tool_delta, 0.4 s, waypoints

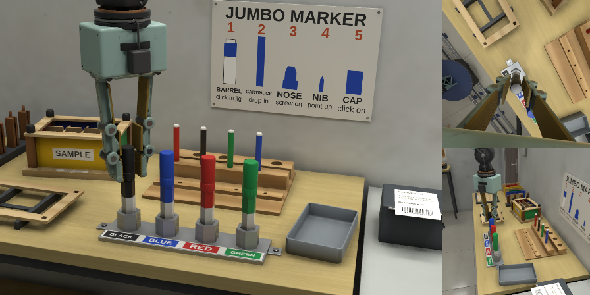R -152 379 984, 0 100 0, 81 0 59, 33. Camera 508, 1 33 94, 100 -2 0

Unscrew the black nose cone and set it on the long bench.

R500500500500500575500
